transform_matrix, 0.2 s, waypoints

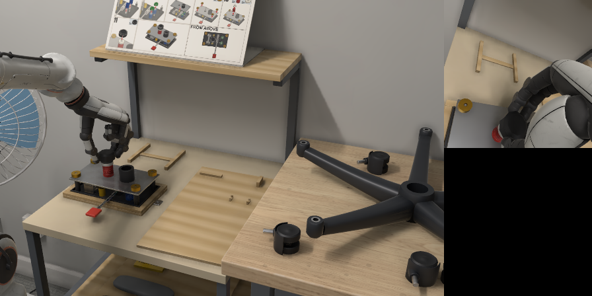R 558 69 126, -1 1 -100, 93 -36 -1, 38, tips 22 37 176, 34 96 178, 9 96 177, -15 61 79, -32 60 72. Base. Camera -494 -786 785, 81 39 -44, 43 -90 1
matrix: 0.361 0.933 -0.006 0.558 0.933 -0.361 0.013 0.069 0.010 -0.010 -1.000 0.126; gripper: 0.038; thumb: 0.022 0.037 0.176; index: 0.034 0.096 0.178; middle: 0.009 0.096 0.177; ring: -0.015 0.061 0.079; little: -0.032 0.060 0.072
base: 0.000 0.000 0.000

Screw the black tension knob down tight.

matrix: 0.625 0.781 -0.006 0.558 0.781 -0.625 0.006 0.069 0.001 -0.009 -1.000 0.124; gripper: 0.023; thumb: 0.023 0.054 0.172; index: 0.032 0.087 0.176; middle: 0.009 0.090 0.175; little: -0.031 0.060 0.072
